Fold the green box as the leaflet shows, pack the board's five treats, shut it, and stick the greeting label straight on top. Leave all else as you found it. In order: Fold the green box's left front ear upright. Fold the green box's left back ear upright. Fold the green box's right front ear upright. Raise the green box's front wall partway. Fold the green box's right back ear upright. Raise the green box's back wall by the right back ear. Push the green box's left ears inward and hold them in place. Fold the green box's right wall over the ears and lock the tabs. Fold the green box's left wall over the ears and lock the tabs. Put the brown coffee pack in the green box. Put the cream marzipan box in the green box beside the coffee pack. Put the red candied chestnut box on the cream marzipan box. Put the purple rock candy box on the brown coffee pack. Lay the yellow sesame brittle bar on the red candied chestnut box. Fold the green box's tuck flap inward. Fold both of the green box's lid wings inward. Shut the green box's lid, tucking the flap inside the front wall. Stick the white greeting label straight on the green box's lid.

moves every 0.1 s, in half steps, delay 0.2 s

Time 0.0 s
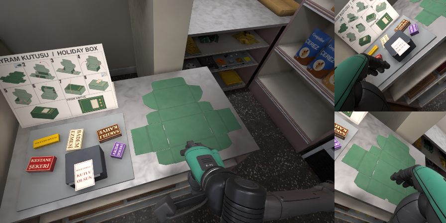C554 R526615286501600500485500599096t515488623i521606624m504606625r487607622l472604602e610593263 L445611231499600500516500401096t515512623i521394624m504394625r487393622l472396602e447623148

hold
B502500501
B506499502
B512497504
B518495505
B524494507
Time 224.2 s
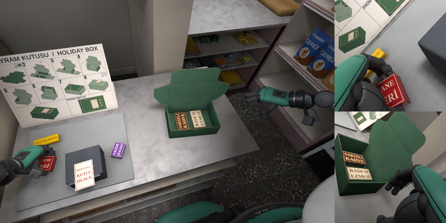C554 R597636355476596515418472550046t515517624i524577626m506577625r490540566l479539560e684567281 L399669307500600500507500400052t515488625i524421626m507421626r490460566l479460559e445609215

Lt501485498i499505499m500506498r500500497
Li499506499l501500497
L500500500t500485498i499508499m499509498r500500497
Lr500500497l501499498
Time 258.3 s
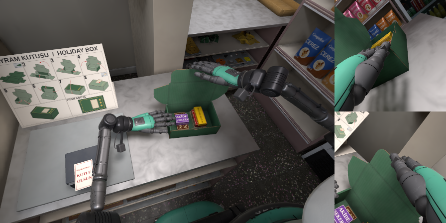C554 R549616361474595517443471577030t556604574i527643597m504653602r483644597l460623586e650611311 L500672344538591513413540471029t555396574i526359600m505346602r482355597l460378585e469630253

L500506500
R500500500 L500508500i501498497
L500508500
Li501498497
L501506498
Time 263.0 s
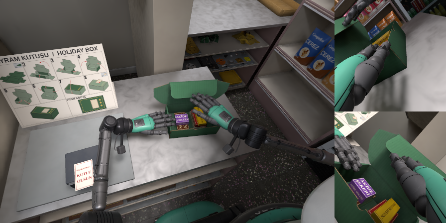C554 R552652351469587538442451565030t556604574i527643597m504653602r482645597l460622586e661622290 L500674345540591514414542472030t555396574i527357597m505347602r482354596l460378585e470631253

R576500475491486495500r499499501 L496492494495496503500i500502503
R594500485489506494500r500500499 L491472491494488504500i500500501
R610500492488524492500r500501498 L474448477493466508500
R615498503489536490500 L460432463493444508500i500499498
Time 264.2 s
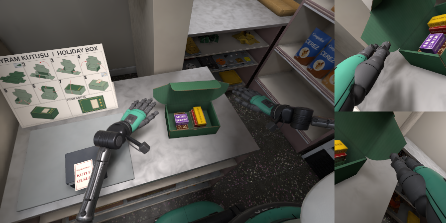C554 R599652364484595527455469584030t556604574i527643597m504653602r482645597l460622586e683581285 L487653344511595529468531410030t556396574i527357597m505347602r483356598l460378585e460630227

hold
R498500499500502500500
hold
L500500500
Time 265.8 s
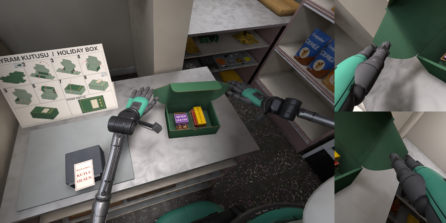C554 R593651372485595527455469584030t556604574i526643597m504653602r482645597l460622586e678596288 L489651356507595530481531407030t556396574i525357597m505347602r483356598l460378585e468634239

R498504463 L513504466i503501502
R496504461i502500500 L517504461
R491504457i503500500 L522506461i505500501
R484504459i504500500 L527506465i505499499
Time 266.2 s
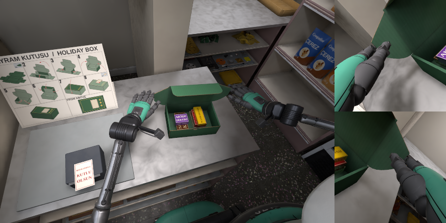C554 R592652366485595528456468584030t556604574i524644597m504653602r482645597l460622586e679594287 L491652351507595531481531407029t556396574i524357598m505347602r483356598l460378585e468635235

R479502461 L531504470i505499499
R475498466501490498500i504500500 L532498475499508502500i503499499
R475496473501482498500 L530494480499516502500i502499499
R479494487499472497500 L523494493497528501500
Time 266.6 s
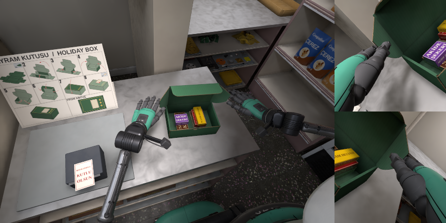C554 R589652357484595528454468583030t556604574i527643597m504653602r482645597l460622586e681592285 L497652343507595531479532407030t556396574i528356597m505347602r483356598l460378585e468636228

R483496501499466497500i502500499 L516496508500536500500
R485496512500462500500 L511496518500538500500i501500499
R485496518500462500500 L509496522500536500500i501500499
R484496522502466501500i501500500 L507496523500534500500
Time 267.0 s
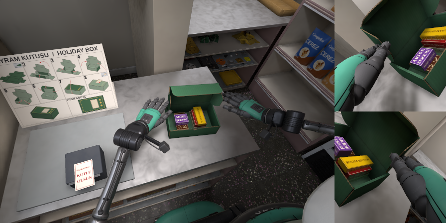C554 R585652356481595524439469573029t556604574i527643597m504653602r482645597l460622586e681591286 L501651343512595528462531413030t556396574i528356597m505347602r483356598l460378585e465633230

R485496520502472501500i501499501 L508498522500528500500i500500499
R490498511500482500500 L504500514501518498500
R497500501500494500500i499501500 L503500503501506498500i499500501
R505502491500510500500m503501500 L497500491500488500500i499500501m502499499
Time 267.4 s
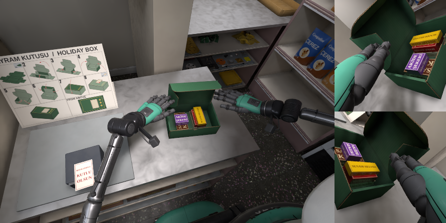C554 R582651360476595519425469558029t556604574i528642597m502653602r482645597l460622586e679591290 L503651348518595525444531423030t556396574i528356596m503347602r483356598l460378585e462630238

R511500485500524500500m503501500 L493498483499476502500
R515498482498530499500i499501499 L492498478500468500500
R514498484500532500500i499500499 L492498480500468500500
R513498492500532500500i500501499m499499500 L491498489500470500500
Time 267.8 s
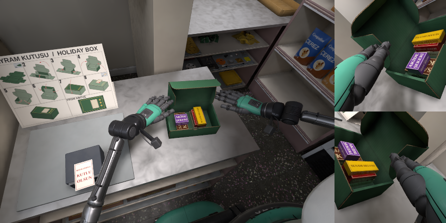C554 R583651358477595521431469565030t556604574i527644597m505654602r482645597l460622586e679591289 L502651346516595527452531418030t556396574i527357597m505346602r483356598l460378585e462630236

R511500499500530500500 L489498501500472500500
R511498506500530500500i500499500m499500500 L490498505500472500500
R514496509500526500500i500499500 L490500505499474502500
R529476514502506501500i500499500 L495498503499482502500
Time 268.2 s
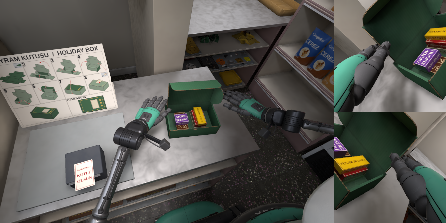C554 R586651357483595526449469580030t556604574i527644596m504653602r482645597l460622586e680592286 L499651345509595530473531409030t556396574i527357597m505346602r483356598l460378585e465634230

R546458522502484501500
R556444527502472501500i500500501
R554444528501468504500
R535452528499470508500
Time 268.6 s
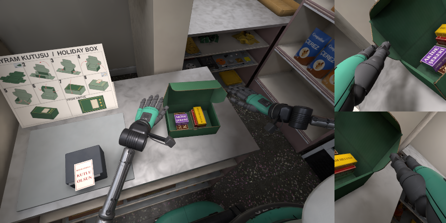C554 R594644361481595526445467577030t556604574i527644596m504653602r482645597l460622586e683577285 L498650345506595530480531407030t556396574i527357597m505346602r483356598l460378585e468636230

R513462530498474512500
R497470528496476513500e441384556
R490470528496474513500e423386565 L498500499
R482464536494466519500e411410571 L498500499
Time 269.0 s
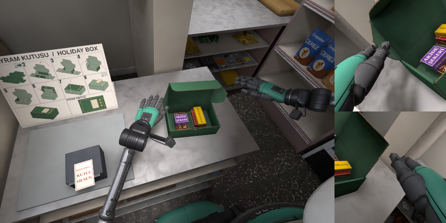C554 R598636366471593522435464567030t556604574i527644597m504653602r482645597l460622586e680560287 L498650345506595530480531407030t556396574i527357597m505346602r483356598l460378585e468636230

R472458541487454525500e403448583
R454460544482448528500
R435462542480446527500e415528590
R416468535478446527500e425562585
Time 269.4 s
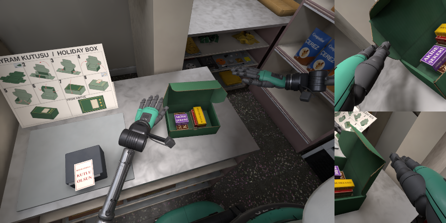C554 R593628374454589506424458550030t556604574i527644597m504653602r482645597l460622586e663542302 L498651345506595530480531407030t556396574i527357597m505346602r483356598l460378585e467635230

R404472529477448524500e417580584
R427484518484462518500e432566559
R464492507492484510500e468534525
hold
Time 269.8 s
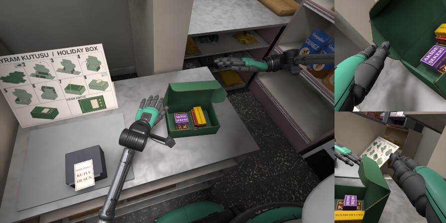C554 R575622379444578473418450526030t556604574i527644597m504653602r482645597l460622586e645551320 L498650345506595530480531407030t556396574i527357597m505346602r483356598l460378585e467636230

hold
hold
hold
hold
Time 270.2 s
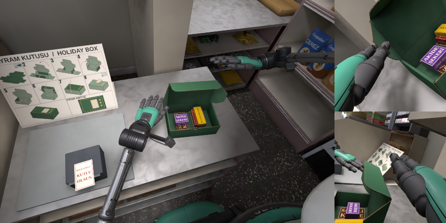C554 R573621379443576470418448525030t556604574i527644597m504653602r482645597l460622586e641556323 L498650345506595530480531407030t556396574i527357597m505346602r483356598l460378585e467636230

Rt510493504i500495505m500498502r500498502
Rt523468521i499489512m501489510r501480516l501493507
Rt514438538i498474521m502475518r504428520l506462519
Rt481414546i498472520m502462519r507402485l515426503
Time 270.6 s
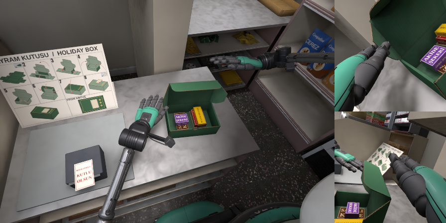C554 R572621380443576470418448525031t561600577i527641600m504652604r482644599l460622586e641556323 L498651345506595530480531407030t556396574i527357597m505346602r483356598l460378585e467636230

Rt442413531m501465513r506422455l517427470
Ri499488505r504466450l506456458
Rt469470499
Rt488489497l504500492
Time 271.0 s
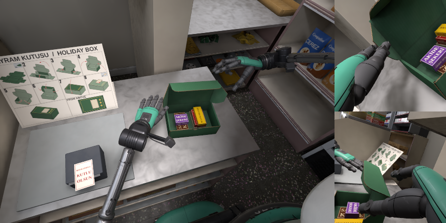C554 R573621380443576470418448525089t538506626i524610623m506611625r489542581l473541580e641556323 L498651345506595530480531407030t556396574i527357597m505346602r483356598l460378585e467636230

R498502499t494496499l502500496
R487512496i500503499
R473524491l501500498 L500500500500502500500
R468532489
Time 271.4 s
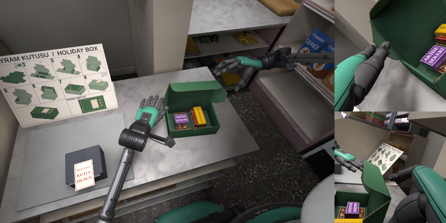C554 R572622379443576470418448525096t516487623i523602625m506607626r490540566l479539560e641556324 L498651345506595530480531407030t556396574i527357597m505346602r483356598l460378585e467636230

R468530489 L500500500
R478524490
R490520492
R496516492
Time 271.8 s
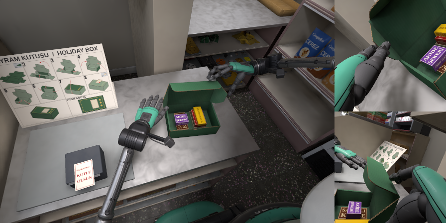C554 R566628377443576470418448525096t515488623i523604625m506607626r490540566l479538560e639558325 L498651345507595530479531407030t556396574i527357597m505346602r483356598l460378585e467635230

R498514493
R499510496
R499506497i500501500
Rm501498500
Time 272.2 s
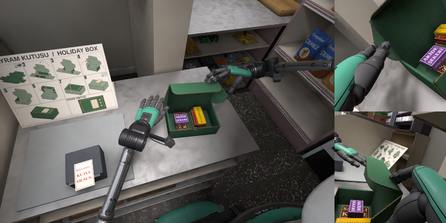C554 R565631376442576470418448525096t515488623i524605624m506607625r490540566l479538560e638560325 L498651345507595530479531407030t556396574i527357597m505346602r483356598l460378585e467635230

Ri499501500
Rt500504501m501496500
R496500501t500510502i499499501m500491500
R493498502t500514501m500488500
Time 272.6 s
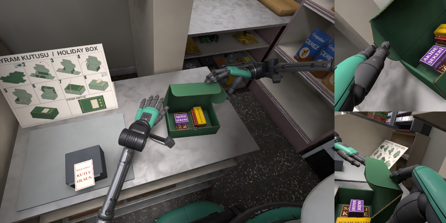C554 R565631376442576470418448525096t515488623i524607624m506606625r490540566l479538560e638560325 L498651345507595530479531407030t556396574i527357597m505346602r483356598l460378585e467635230

R493496502t500512500m500488500 L501500498500502500500
R494496500t500508500m500488500 L503500497500506500500
R494496500t500505500m500489500 L504500495500508500500
R494496500t500503499m500495500 L506498494500510500500
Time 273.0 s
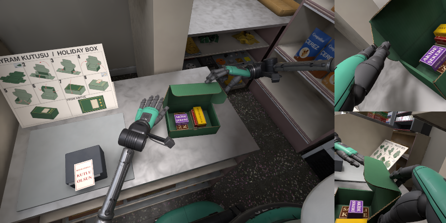C554 R564631376442576470418448525082t515502626i524606624m506592625r490540566l479538560e638560326 L498651344507595530478531408030t556396574i527357597m505346602r483356598l460378585e467635230

R494494500502500501500m500496500 L506500496500512500500
R494494498t500502499e506502500 L505500497500514500500
R494494498t500503500e509502497 L504500499500516500500
R496496499t501505500i500492502m500498499r500500499l500501499e511506497 L506500500500516500500
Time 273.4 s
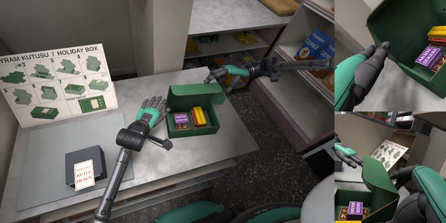C554 R563630376442576471418448524076t515505625i524606624m506586625r490540566l479538560e637559326 L500651344509595529471531409030t556396574i527356597m505346602r483356598l460378585e465634230

R494498500t501505501m500497500r500501498l500501498 L506502502500516500500
R494496500502500501500t501506500i500491502m500496500 L504500506501516498500
R494494500t500505500r500500498l500500498 L504500508501518498500
R494496498t500505500m500497500r500500498 L504500506500516500500
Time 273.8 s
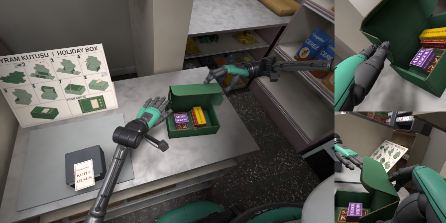C554 R562629376442576471418448524068t515508625i524599626m506583625r490540565l479539559e639560325 L501651344512595528461531413030t556396574i526356597m505346602r483356598l460378585e462632231

R496496499t500505500i500496500m500497500 L503500503500510500500
L502498501500504500500
Rt500505500i500497500m500498500l501500499
Ri500497500m500497500
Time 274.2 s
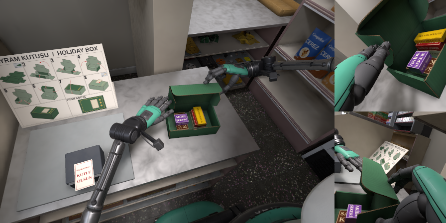C554 R561629376442576472418447524060t515512625i524594626m506579625r490541563l478539557e639560325 L502651345515595527454531417030t556396574i526357597m505346602r483356598l460378585e461630234

R500500500t500505500r500500499 L500500500i502500499
Rt500505499i500497500m500496499
Rt500505499i500497500
Rt500505499i500496500m500497499r500501499l500501499 Li501501501
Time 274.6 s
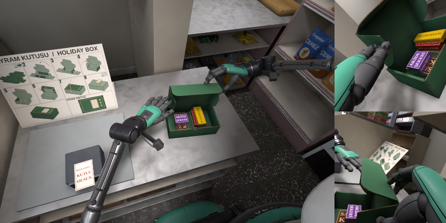C554 R561629376442576472419447524056t515514625i524592626m506577625r490540562l479539556e639560325 L501651345515595527454531417030t556396574i527357597m505346602r483356598l460378585e461630234

Rm500497500
Rt500504500i499496500r500501498l500501498
Rr500501497 Li500501501
R500500500501500498500t500502500r500500498
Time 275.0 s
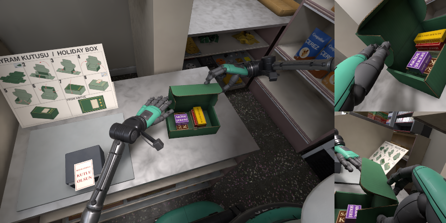C554 R561629376442576472419447524051t515517624i524591626m506575625r490541561l479540556e639560325 L502651345515595527454531417030t556396574i527358597m505346602r483356598l460378585e461630234

Rt500501500i500498500
Rt499500500m501499500r500499501l500500501 Li500500501
R501502490506500502500t500499500m501500500r500499502l500499502 L500502494
R505506472516500503500i499499500r500500503 L501508484500498500500i500499500
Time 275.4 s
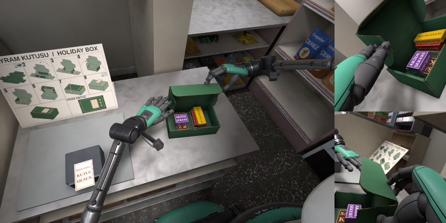C554 R561629376443577472418448524051t515517624i524591626m506574625r490541559l479540554e639560325 L502651345515595527454531417029t556396574i527358598m505346602r483356598l460378585e461630234

R506510458522500503500r500500503l501499502 L502514475i500498498
R505514453525500502500 L504516474
R504518455525500502500r500500502l500500502 L504516476i501498498
R504520457524500504500 L503520480i501498497
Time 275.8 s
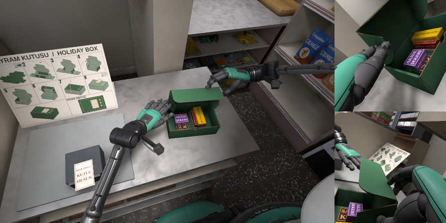C554 R561630371441578481419444518053t515515624i524591625m507575625r490541563l479539557e644559323 L502653342515595527455531416030t556396574i526357598m505346602r483356598l460378585e461630231

R503522459524500504500t501500500i500499500l500500501 L502522482i501499498
R504526461524498504500 L503522484i500502502
R504526463522498503500e526512485 L501522484i501498497
R503528467522500503500r500499501e513506492 L501522485i501496495
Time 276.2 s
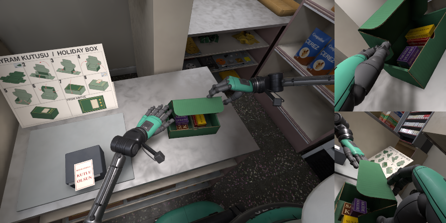C554 R562634363439579495421440507053t515515624i524591625m507574625r490541564l479539558e653560318 L502657337515595527455531417029t556396574i527358599m505346602r483356598l460378585e460630226

R501526473518500502500e511504493 L500522487i501495493
R501526477515500499500e505506497 L501522490i501495493
R501516484509500497500e506500496 L500514494
R501508492504500499500e500500500
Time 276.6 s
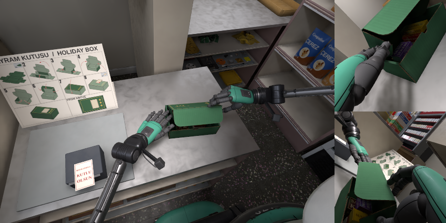C554 R563640357438578507422438497054t515514624i524591625m507575625r491540565l479539558e658562316 L503662334515595527455531417030t556396574i527358598m505346602r483356598l460378585e461630222

R499504496 L501502498i501497494
Rt500501500l500500501 Li501497494
Li501497493
L491496497
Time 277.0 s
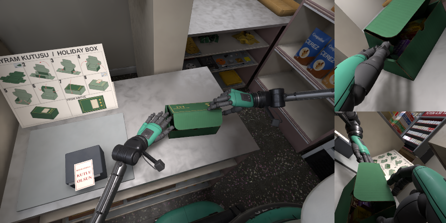C554 R563641356438578508421438496054t515514624i524591625m507575625r491540565l479539558e658562315 L503663334515595527455531417030t556396574i527357598m505346602r483356598l460378585e461631221

L465490492i501499496
L444482484500504500500i501496493
L439478473500516500500i500500501
L451474465501534498500i499502504e461452485
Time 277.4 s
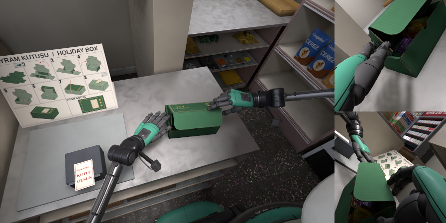C554 R563641356438578508421438496054t515514624i524590625m507575625r491540565l478539559e658562315 L498662333515595527454531417031t556396574i527355592m505346602r483356598l460378585e459629220

L470470456503552499500i499503506e474464496
L501470452503562497500i500501503e487482508
R500500500 L536474449503564497500i500501502
L569484451501558496500
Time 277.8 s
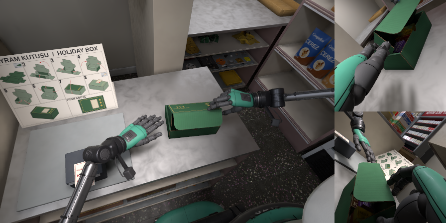C554 R563641355438578508421438496054t515514624i524590625m507574625r491540565l478539559e658562315 L490656325522595524434532432031t556396574i527356595m505346602r483356598l460378585e452620217

L599494457501542498500
L611500472498524499500
L606498491498508499500
L594496508498496499500
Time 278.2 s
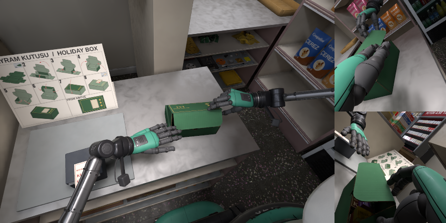C554 R563641355438578508421438496054t515514624i524590625m507575625r491540565l478539559e658562315 L509654315531594515415534460030t556396574i527356596m505346602r483356598l460378585e453622221

L585494518501486498500
L579492522501482498500
L578492524501482498500
L565492520503484499500
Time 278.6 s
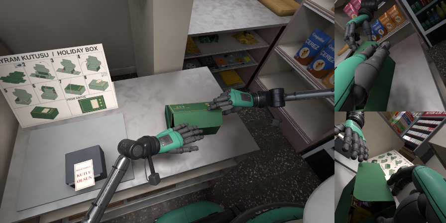C554 R563641356438578508421438496054t515514624i524590625m507575625r491540565l478539559e658562315 L527653318530594516418534454030t556396574i527356596m505346602r483356598l460378585e458628227

L536496512
hold
hold
hold
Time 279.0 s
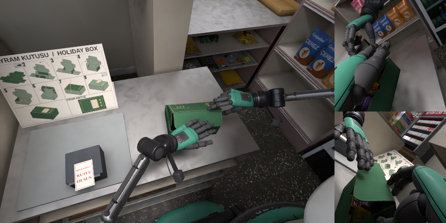C554 R563641356438578508421438496054t515514624i524590625m507575625r491540565l478539559e658562315 L535652321529594519421534449030t556396574i527356596m505346602r483356598l460378585e462631230

hold
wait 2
L499502497
hold
hold
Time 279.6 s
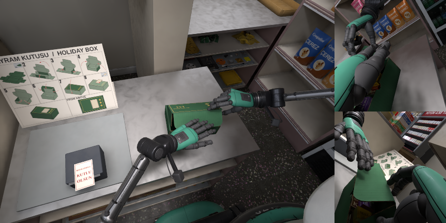C554 R563641356438578508421438496054t515514624i524590625m507574625r491540565l478539559e658562315 L535652321529594519421535449030t556396574i527356596m505346602r483356598l460378585e462631230

hold
R503502497501502498500t500501500 L499518510498502499500
R508504496499504496500t500501500 L497536520
R508506496499502496500t500499500i500501500m500501500 L497538520500502500500
R506506496498500493500t500498500i500502500m500502500 L497528516
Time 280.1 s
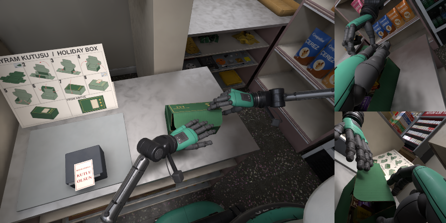C554 R563641355439578509421439496054t515514624i524590625m507575625r491540565l478539559e658562315 L535654322529594519421535449030t556396574i527356596m505346602r483356598l460378585e462631230

R503506492497498489500t500497500i500503500m500503500 L497526514
R501508490497498484500t500496500i500503500m500503500 L497528514l499500500
R502510488496498480500t500490500i500507500m500512500 L499526510
R503510486495498477500t500488500m500521500r500500501 L499522504l499501501
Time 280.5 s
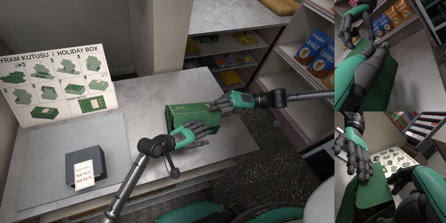C554 R565643354443582508418443498058t515512624i524593625m507577625r491540565l478539559e658560315 L534661325529594519421535450030t556396574i527356596m505346602r483356598l461377585e464633232

R501512484494498473500i500505500m500521499 L501518498
R501514484495498471500m500514499 L501518496
R501516485493498470500m500501500 L500514494l499501502
R502516488494498473500e460464508 L500510494l498500500
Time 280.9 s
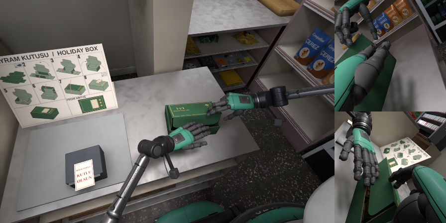C554 R566645351456590505410456498083t514501625i524601625m507596625r491540566l479539559e654554316 L534666326529594519421535450030t556396574i527356596m505346602r483356598l461377585e465634232

R501510492496500482500i499499500m500494501
Rm500493501 Ll498500499
Rm500493501 Ll498498498
Rm500493500
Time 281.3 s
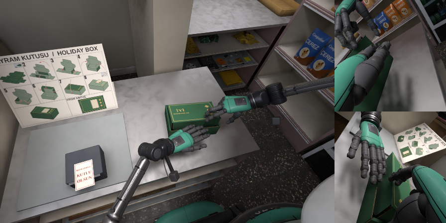C554 R567648349473596501404473499086t514499624i524600625m506600625r491540566l479539559e647546317 L534668325529594518421535450030t556396574i527356596m505346602r483356598l461379587e466634231

Rm500493500 L500500500l498498497
Ri500498500m500493500 Ll497497496
Ri500497500m500493500
R500502500501498498500i500496500 Ll497498498
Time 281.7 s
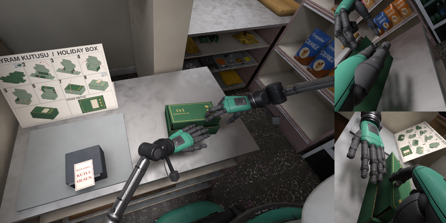C554 R567648349473596501404473499084t514499624i523600625m506596625r491540566l479539559e647546317 L535668325529594518421534450030t556396574i527356596m505346602r483356598l461378586e465634231

R500506500499496491500i501496500m501495501e485494506 L501502498500498500500l498500500
R499512497497494484500 L501502492500496500500l498501500
R497516497496496480500e461482510 L497498478l498501500
R497518497495498477500e456484511 L485492470l498500499
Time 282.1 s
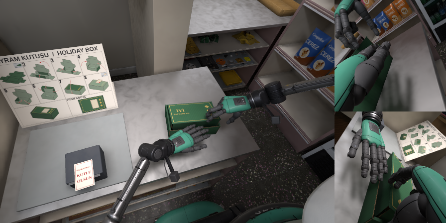C554 R567649349477597500403477497080t514499624i524595625m506593626r491540566l479539559e644545318 L535668324529594519421534449030t556396574i527356596m505346602r483356598l460378586e466634229

R497514501497498478500e463490509 L456478475498502499500l499498498
R497514503497498482500m500499500e474498508 L425464490498504499500l501499499
R498518506m500501500e488514511 L403456506500508500500l502500500
R497520508e501518509 L394452515500508500500
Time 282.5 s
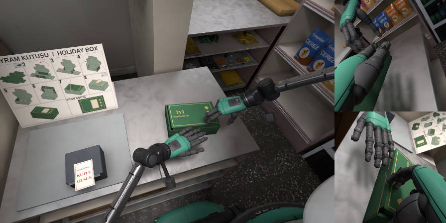C554 R567652349490599497401490496078t514499624i524594625m507591626r491540566l479539559e638543319 L529665320529594519421534449030t556396574i527356596m505346602r483356598l458377584e462631225

R499522508m500502499e503522509 L390452520500506500500
R500520506m500502499e501522509 L391452525
R500516506m500503500e506520506 L393454536497488501500
R501512504i499500500e507516504 L399458551497472501500
